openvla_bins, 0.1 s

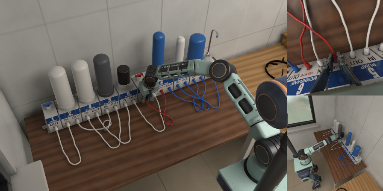R 9 18 1675, -12 44 89, -91 31 -27, 14. Base. Camera 1298, -1 -68 -74

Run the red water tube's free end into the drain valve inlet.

127 126 130 129 128 128 0 128 128 128
